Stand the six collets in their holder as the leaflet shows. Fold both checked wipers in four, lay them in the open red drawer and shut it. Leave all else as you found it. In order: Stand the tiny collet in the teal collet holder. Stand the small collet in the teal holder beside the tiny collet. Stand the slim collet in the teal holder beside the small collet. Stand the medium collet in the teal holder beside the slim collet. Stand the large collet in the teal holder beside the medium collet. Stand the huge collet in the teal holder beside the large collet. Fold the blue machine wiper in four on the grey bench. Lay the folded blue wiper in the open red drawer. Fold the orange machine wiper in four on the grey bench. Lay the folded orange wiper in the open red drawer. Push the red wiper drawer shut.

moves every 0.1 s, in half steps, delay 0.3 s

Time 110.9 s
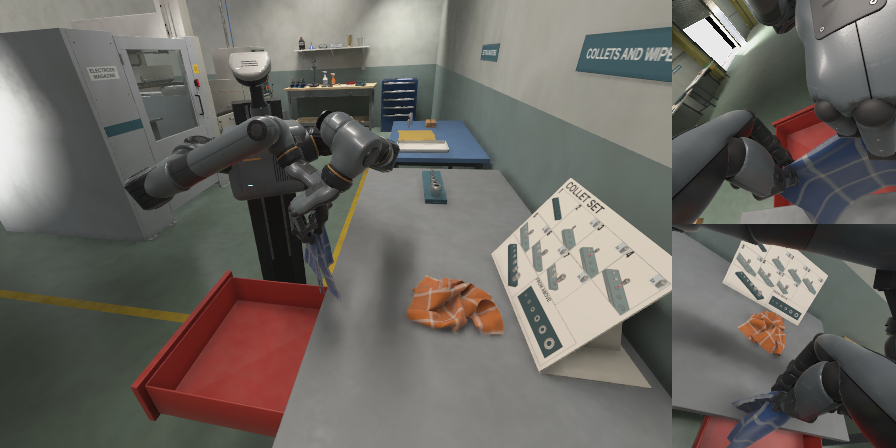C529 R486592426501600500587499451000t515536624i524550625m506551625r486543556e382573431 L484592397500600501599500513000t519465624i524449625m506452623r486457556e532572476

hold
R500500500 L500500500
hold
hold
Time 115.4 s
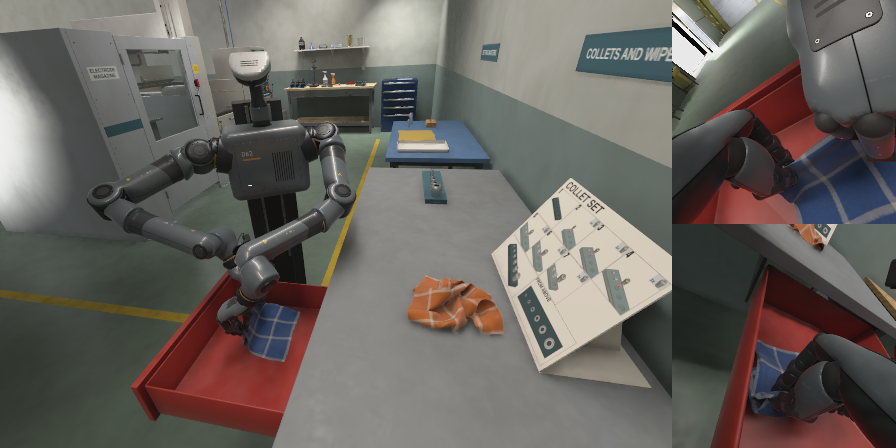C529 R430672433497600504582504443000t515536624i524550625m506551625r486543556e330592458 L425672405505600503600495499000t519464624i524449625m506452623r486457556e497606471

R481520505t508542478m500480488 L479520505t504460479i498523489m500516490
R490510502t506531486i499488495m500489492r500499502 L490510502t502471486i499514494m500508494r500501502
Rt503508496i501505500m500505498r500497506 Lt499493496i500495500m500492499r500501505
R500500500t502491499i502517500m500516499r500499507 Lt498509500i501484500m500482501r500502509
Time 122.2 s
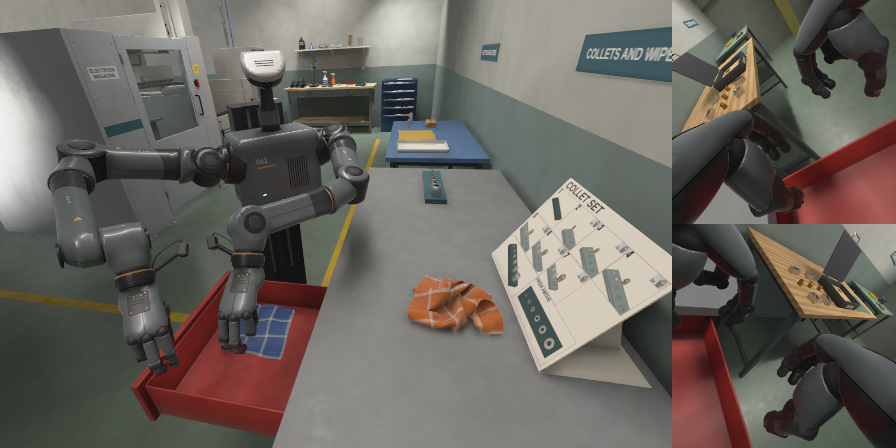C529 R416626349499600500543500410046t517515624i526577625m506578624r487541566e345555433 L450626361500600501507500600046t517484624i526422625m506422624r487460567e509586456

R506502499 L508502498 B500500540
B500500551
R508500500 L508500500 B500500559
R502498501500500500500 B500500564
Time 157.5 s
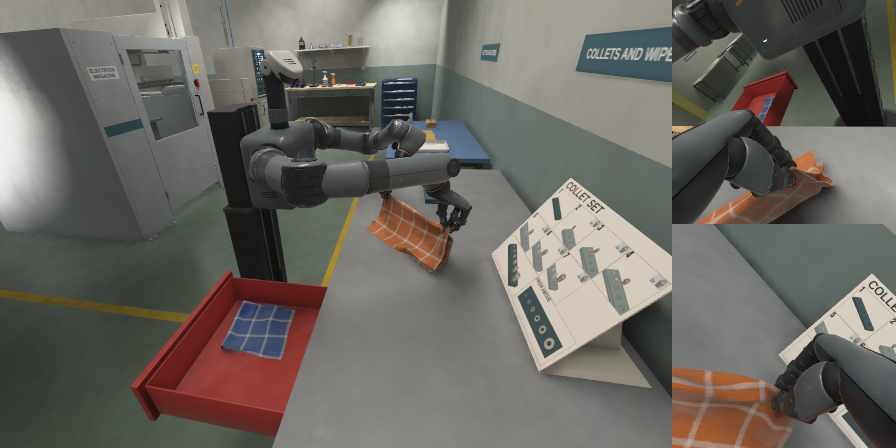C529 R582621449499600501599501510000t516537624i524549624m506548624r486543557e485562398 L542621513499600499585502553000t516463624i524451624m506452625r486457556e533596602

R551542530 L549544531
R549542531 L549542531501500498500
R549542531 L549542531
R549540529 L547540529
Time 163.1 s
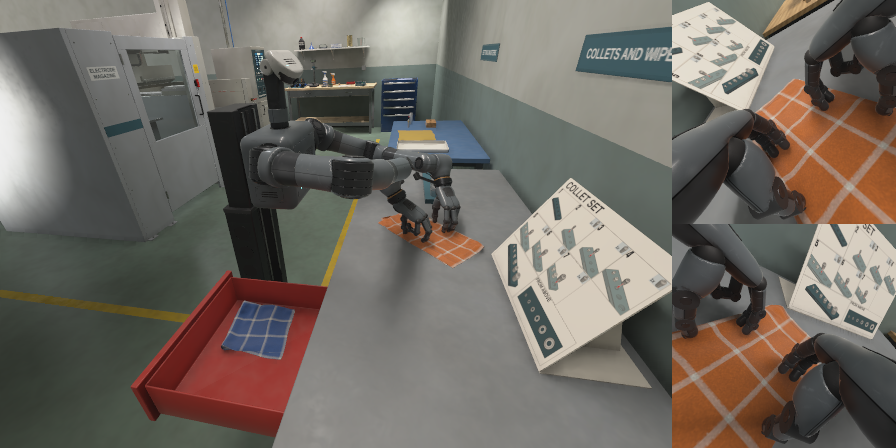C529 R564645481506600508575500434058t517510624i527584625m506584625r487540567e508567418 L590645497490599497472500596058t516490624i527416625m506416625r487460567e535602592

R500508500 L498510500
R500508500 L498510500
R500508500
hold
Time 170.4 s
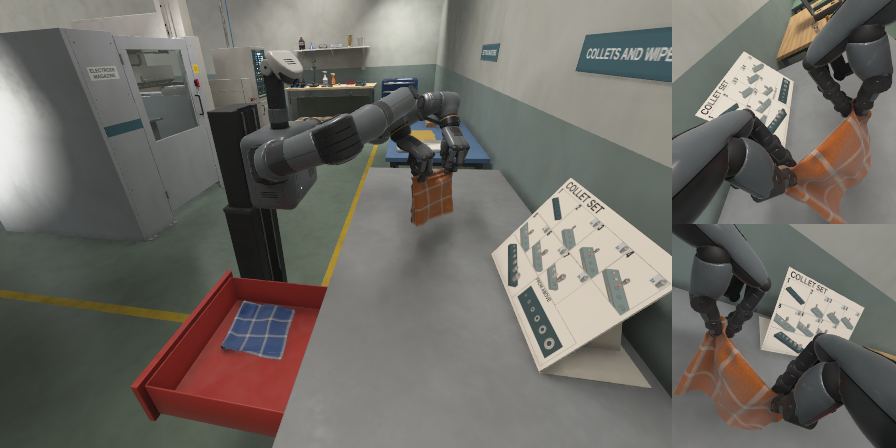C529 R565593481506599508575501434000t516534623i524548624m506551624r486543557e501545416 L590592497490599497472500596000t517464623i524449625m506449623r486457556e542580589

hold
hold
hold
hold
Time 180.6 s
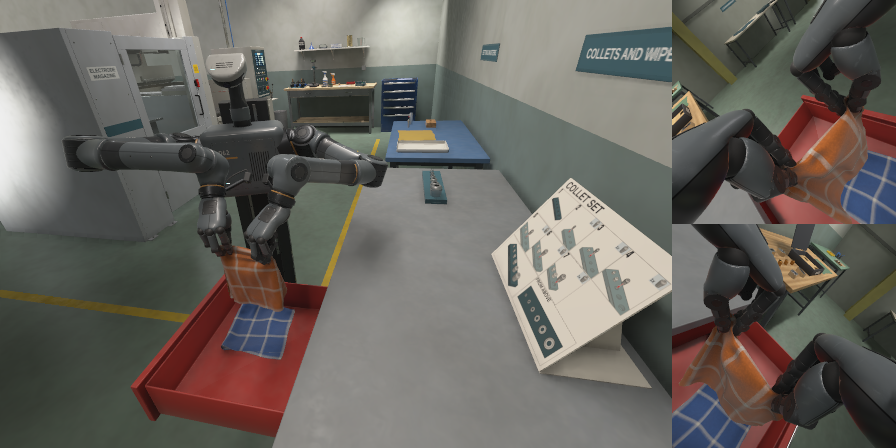C529 R425617416504600504509504400000t516534623i524548624m506551624r486543557e333556451 L453616409498600506556496583000t518464623i524449625m506450622r486457556e526591490

R496594483498498499500 L498594484
R492580469 L495580470e479526489
R491560455498500499500 L491560455498500499500
R488544443496500499500 L488542443496500501500
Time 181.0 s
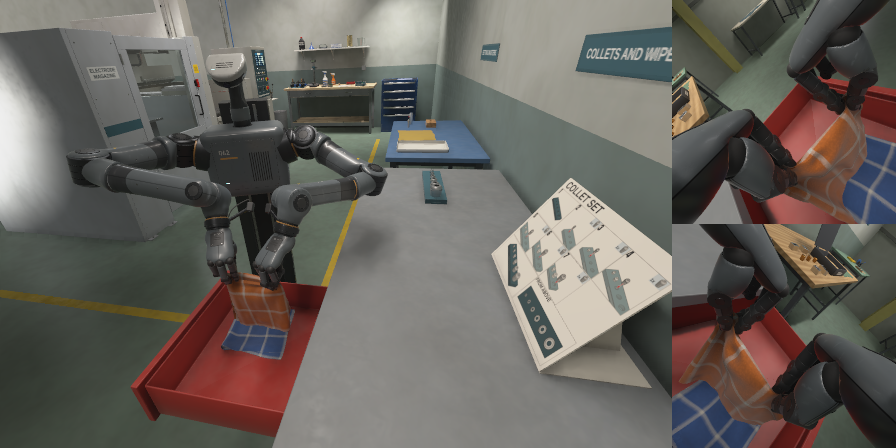C529 R425636415503600506516505401000t516534623i524548624m506551624r486543557e334564450 L454636409498600506552496585000t518464623i524449625m506450622r486457556e526598494

R486534437494500500500 L486532436495500503500
R486530436493500498500 L488530435493500504500
R487532441491500498500 L489530441491500504500
R489536449491500498500 L489532449491500504500
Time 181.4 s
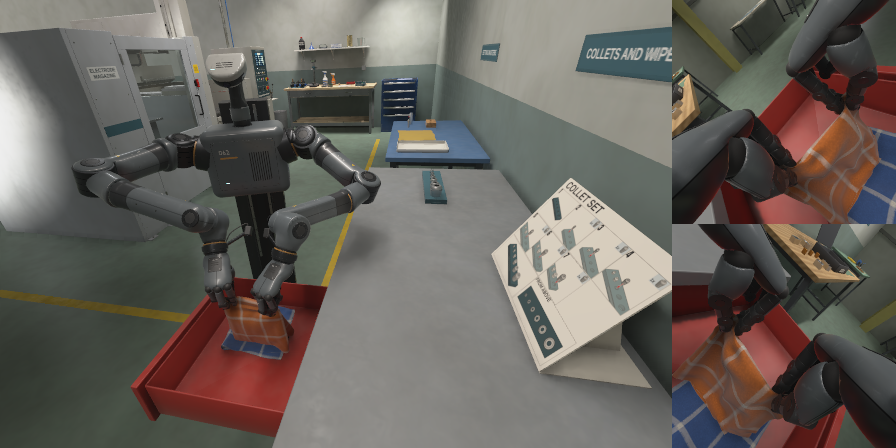C529 R423649403503600503516502401000t516534623i524548624m506551624r486543557e336571449 L451649397497600505552497585000t517464623i524449625m506450622r486457556e518603488

R492536452489500497500 L491536455491500504500
R491540455489500497500 L492538459489500505500
R491540457489500497500 L492540459489500505500
R491542457487500499500 L492540459489500505500
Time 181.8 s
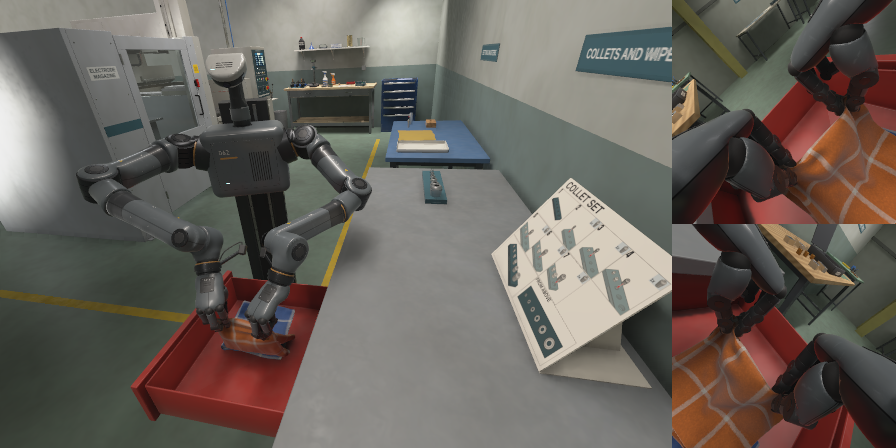C529 R421656393504600498517497401000t516534623i524548624m506551624r486543557e337575448 L449655387494600500552503585000t517464623i524449625m506450622r486457556e512606484

R494540458487500499500 L492538459491500504500
R492540459489500497500 L492540459491500506500
R492540459489500497500 L492540459489500507500
R491540457489500497500 L492542459489500505500
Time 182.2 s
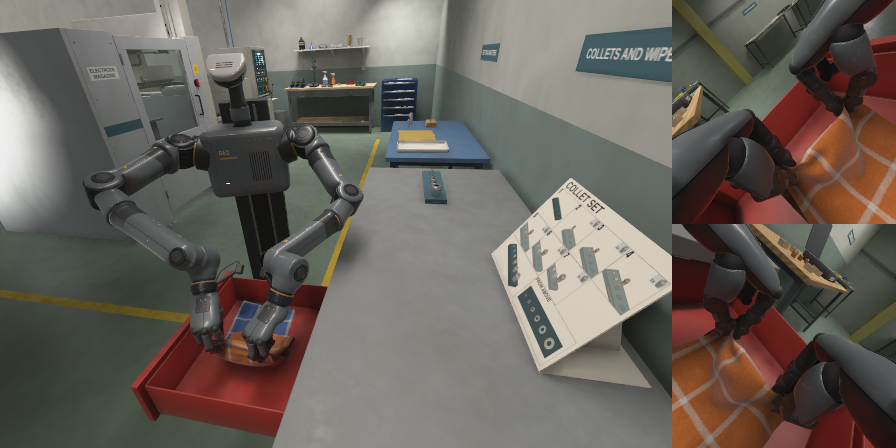C529 R419666382506599489517488402000t516534623i524548624m506551624r486543557e340582448 L447665377490599493552511584000t517464623i524449625m506450622r486457556e503610480

R492540459489500499500 L492540459491498504500
R492538461489502499500 L492536461491498504500
R495530470491502498500 L494528468493500504500
R497520480493500498500t506538482 L497520478494500501500t505462480i498523488
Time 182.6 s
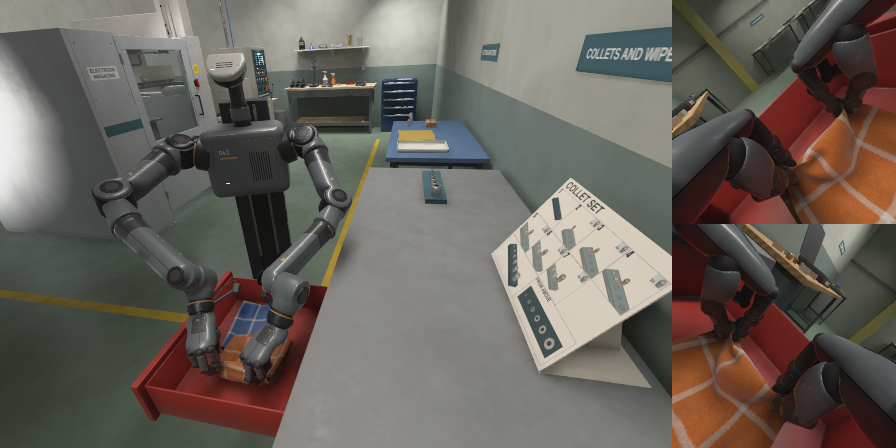C529 R417674374507598483516482403000t516534623i524548624m506551624r486543557e343586448 L445673368487598487552518584000t517464623i524449625m506450622r486457556e495611477

R498508490t504528489i499489495m500491494r500499502 L498510490496500501500t503472488i499514494m500505496r500501502
R497502497t502508497i501507500m500506499r500498506 Lt501494497i500497499m500492500r500501505
R500498500498500500500t501492500i502519500m500516500r500499506 Lt500510500i501485500m500482502r500502509
Rt501489501i502519500m500517501r500499506 Lt500514500i502483500m500482502r500501508
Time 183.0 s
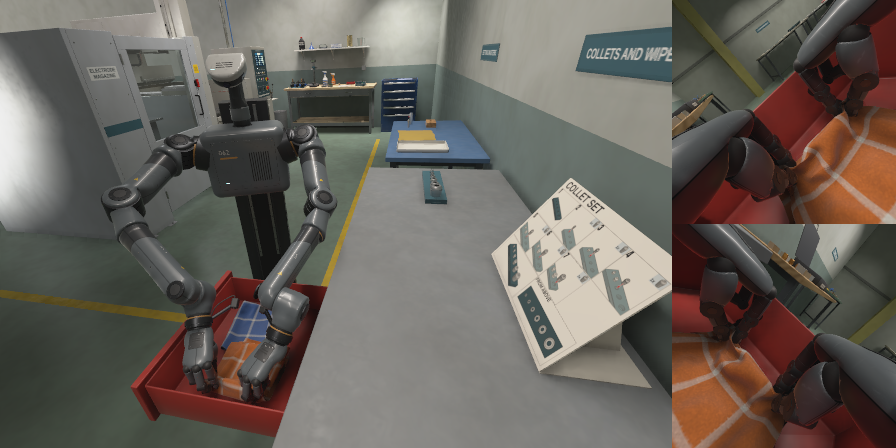C529 R416680368508597478516477404000t516534623i524549624m506551624r487542557e347592448 L444679362484597482551523583000t517464623i524448625m506450622r486458557e483610472

Rt500487501i501515499m500513501r500499505 Lt499515501i501485499r500501505
Rt500494501i501506500m500504501 Lt499506501i501494500m500496501
Rt500499500i500501500r500500502 Li500499500m500500501
Rm500499500 Lt500499500m500501500
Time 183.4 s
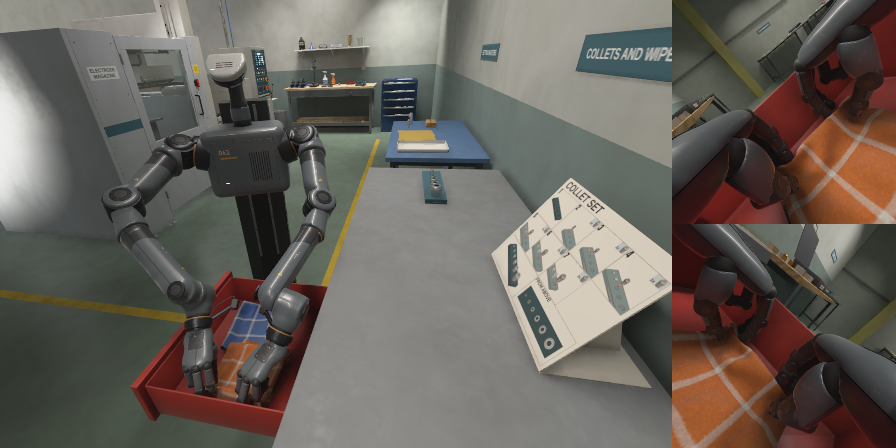C529 R416680368508597477516476404027t517526623i525568624m506569624r487540565e347592448 L444679362484597482551524583027t517475623i525432625m506430624r487460566e483610472

hold
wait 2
R502490500 L502490501
R502476500 L504476501
R502454501 L503456503
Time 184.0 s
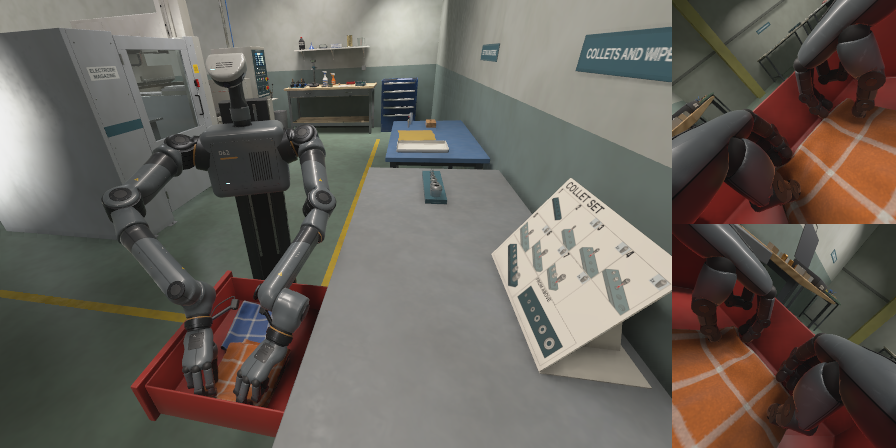C529 R416680368508597477516476404028t517524623i526569624m506569624r487540567e347592448 L444679362484597482551524583028t517475623i526431625m506431624r487460567e483610472

R501436506t500497500i500503500m500504500 L500434506t500503500i500497500m500497500
R502414510502500501500t500491500i501509500m500509500 L501414510502500500500t500509500i501492500m500491500e558480508
R502400518506500500500t500490500i501510500m500510500 L502400516504500499500t500510500i501490500m500490500e561468505
R505394530511500501500t500492500 L505394528507500496500e560466508
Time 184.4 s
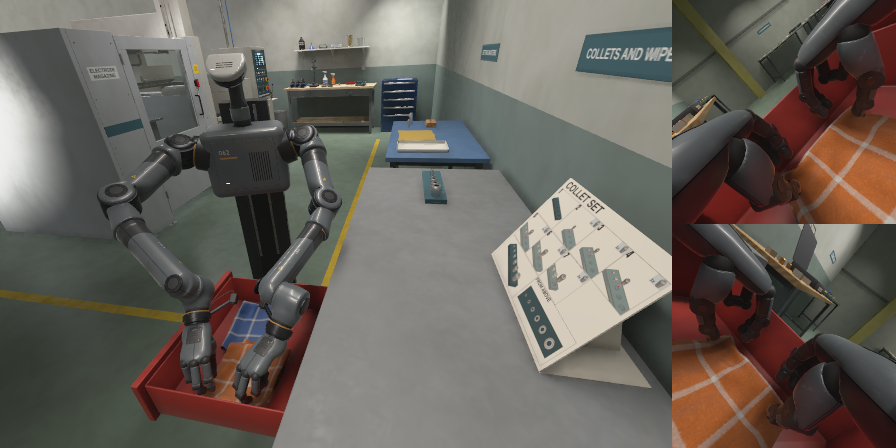C529 R416671368508597477516476404030t517524623i526570624m506570624r487540567e344587447 L445670363484597482551524583030t517476623i526430625m506430624r487460567e490609474

R505400538513500503500t500496500 L507400537511500495500t500504500
R507416537513500503500 L507414537511500495500
R506430532511500503500 L505428530509500494500
R503452522509500502500 L503452520507500496500
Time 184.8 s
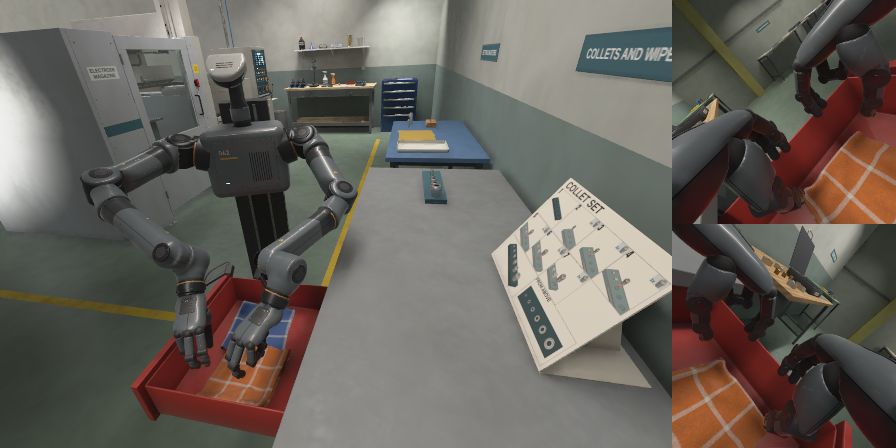C529 R417652373507598482516481403049t517514624i527579624m506579625r487540567e339577448 L446651367487598485551520584048t517485623i526421625m506420625r487460567e500604475

R503472514506500500500 L501470512506500499500
R501488506 L501488506
L500496502
hold
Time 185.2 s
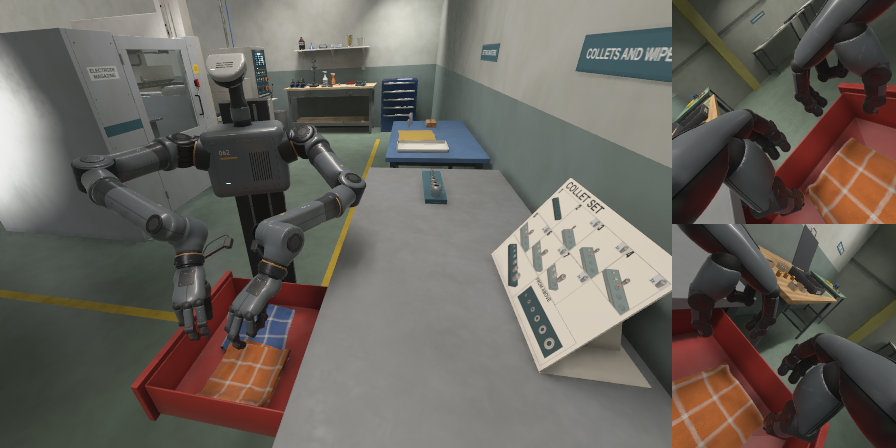C529 R418638379506599488516487402050t517514624i527580624m506580625r487540567e336569449 L447638373490599491551513585050t517486623i527420625m506420624r487460567e507599476

hold
R498504509500496500500t500504500i500497500m500497500
R492508517498494499500t500506500i500495500m500495500 L501500498
R483514529495490497500m500495500
R475518539491484496500t500504500i500496500m500495500 L501500496
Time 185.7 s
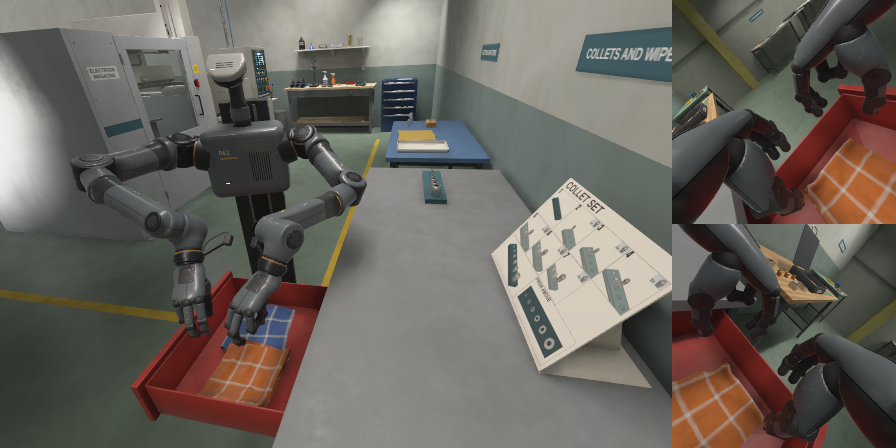C529 R418637379506599489516488402050t517514624i527580624m506580625r487540567e335568449 L447637374490599492552512585050t517486623i527420625m506420624r487460567e508598476

R465524550490478494500t500504500i500496500m500495500 L503500495
R456524554490472492500i500496500m500495500 L504498493
R446524555490468492500t500504500i500496500m500495500 L504498493
R441520552490466492500t500504500i500496500m500495500 L502498493
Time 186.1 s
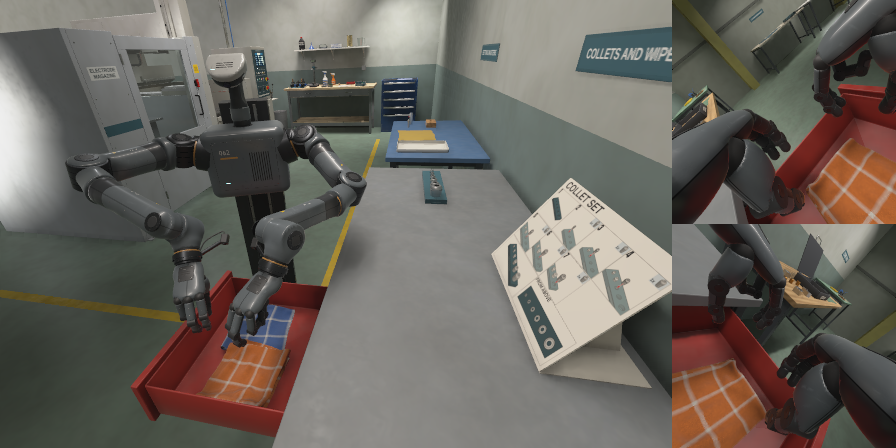C529 R414641386509598484525483405038t517520624i526574624m506573625r487540567e326568454 L447637373490599492551512585050t517486623i527420625m506420624r487460567e507598476

R439516544491464490500t500504500i500496500m500495500 L503498495
R438514539494464491500t500504500i500496500m500495500 L505498495
R444512531496468493500t500504500i500496500m500495500e478452535 L505500495
R450506521496474493500t500504500i500496500m500495500e500434516 L503500495
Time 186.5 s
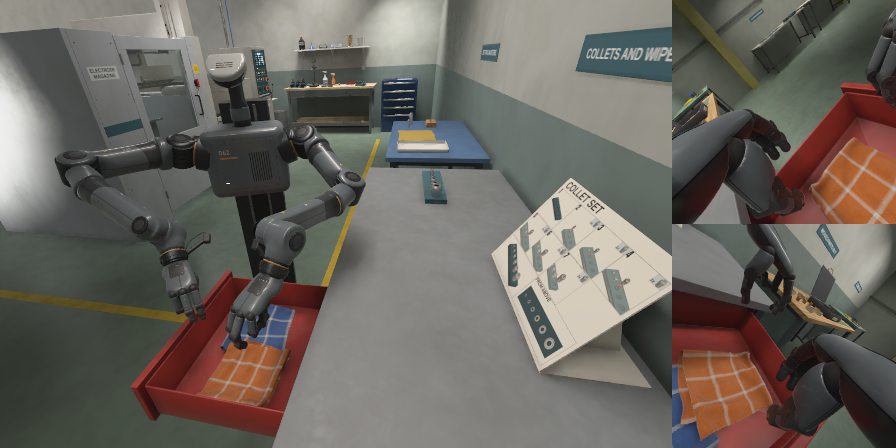C529 R405645396517596480543474413029t517524624i526570624m506568625r487540567e314567463 L448637372490599492552512585050t517486623i527420625m506420624r487460567e506597475

R452504514496476493500t500505500i500496500m500495500e517428502 L503500495500502500500
R444504514496472493500t500505500i500496500m500495500e522432498 L503498495
R432504517496468493500t500505500i500496500m500495500e517448502 L503498495
R427504521496464493500t500505500i500496500m500495500e508470506 L503498497500502500500
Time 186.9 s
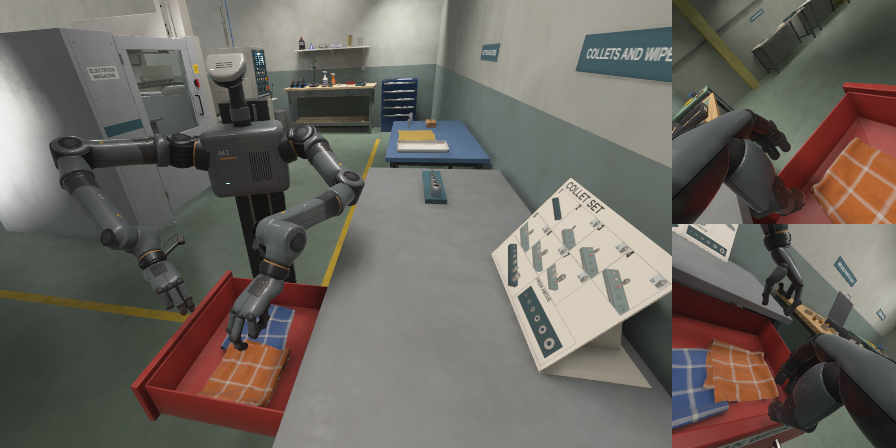C529 R392647404529594480562466429017t517529624i525564624m506560625r487540567e308555471 L449636370490599492552512585050t517486623i527420625m506420624r487460567e506597475

R431506520496464493500t500505500i500496500m500495500e503490503 L503498495
R432518517496466493500t500505500i500496500m500496500e501508496 L503498495500502498500
R440534515499470494500t500505500i500496500 L503498495
R457568511499480496500t500505500i500496500
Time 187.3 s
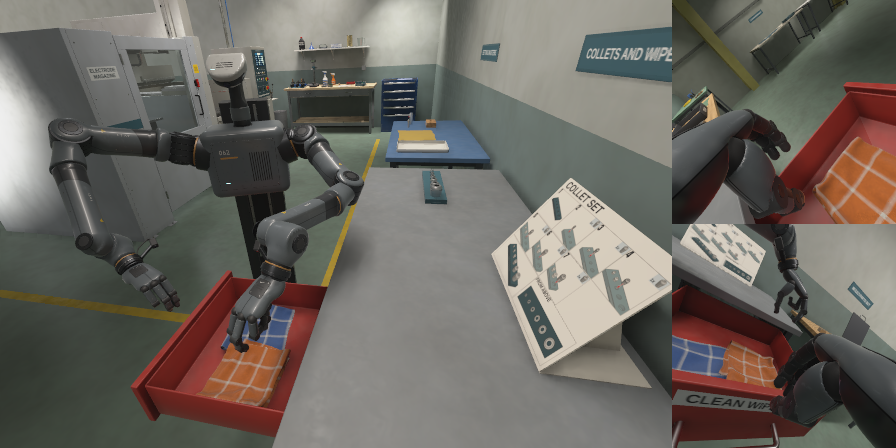C529 R378648408539591485575460447005t517535624i525559624m506554625r487540567e310548473 L449636370490599492553512584050t517486623i527420625m506420624r487460567e505596474

R478594503i500495500
R488608501t500505498i500498499m500498498
R490604502t501515494i499493497m500493496r500500498
R494590501500500500500t502521491i499491496m500491495r500500497
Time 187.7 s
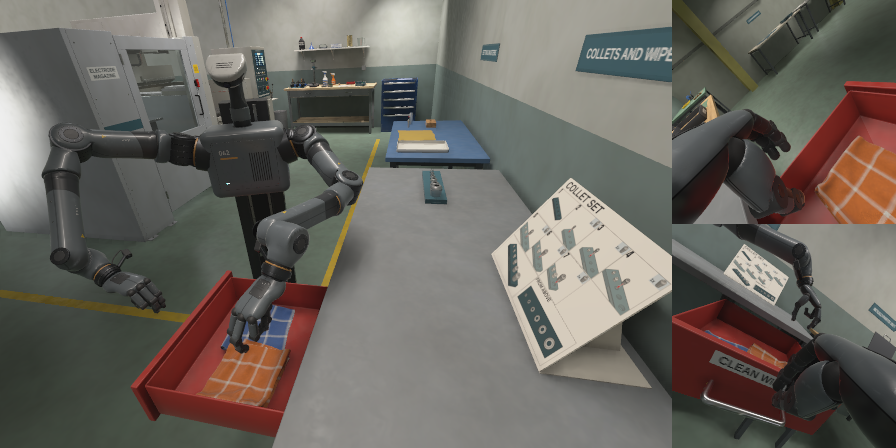C529 R367658412544589491581456462000t517541624i524554625m506551625r487540567e311557467 L450636369490599492554512584050t517486623i527420625m506420624r487460567e505596474

R498574500t502513496i499494498m500495498r500500497
R510550498t501503499i500498499m500499500r500500497
R522534497t500501499i500499499m500500501r500500497
R532518494i500499500m500499500r500500497e521510484
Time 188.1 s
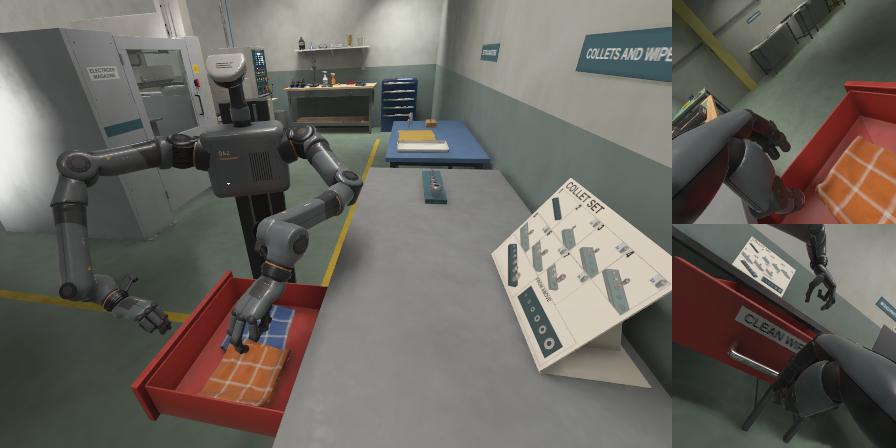C529 R366679412545589492581456463000t517544623i524553624m506549623r487540565e315573461 L450636369491599492554512584050t517486623i527420625m506420624r487460567e505596474

R537506493m500499499r500501498e519506485
R537500493
R537500493r500501500
R541498492i500498499
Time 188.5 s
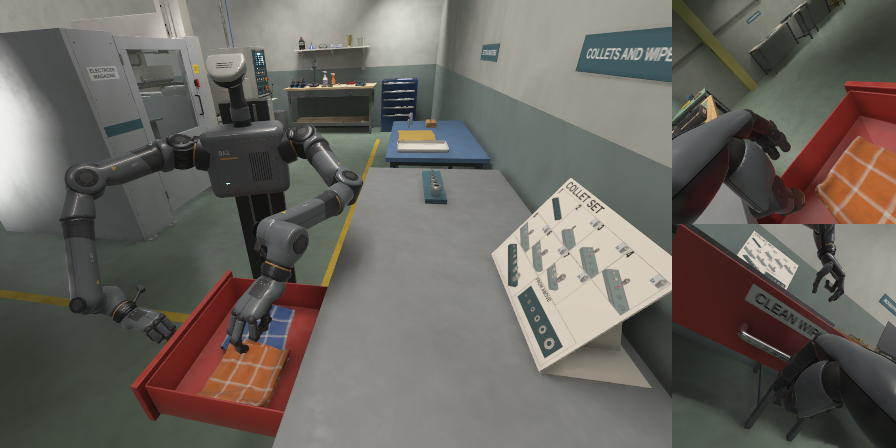C529 R370685411545589492581456462000t517542623i524554624m506550625r487540561e318577459 L450636369491599492554512584050t517486623i527420625m506420624r487460567e505596474

R553498491
R569498487
R583498485t500503499
R593498483m500501501 L504500501
